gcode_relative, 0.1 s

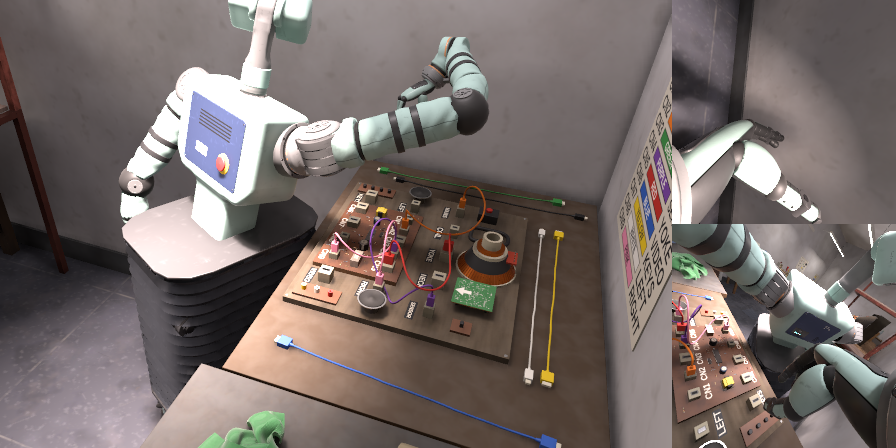R 405 -211 1036, -17 -16 -97, -85 52 6, 15, tips 13 20 105, 13 59 105, 5 36 62. L 53 303 536, 94 1 34, -27 -61 75, 81, tips 13 10 103, 18 -89 104, 3 -90 105. Base. Camera -593 -1050 1613, 56 61 -56, 76 -65 4

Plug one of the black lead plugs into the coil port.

T1 G91 G1 X11.9 Y-12.3 Z4.1 A1.6 B-1.6 C-4.7 S15.1
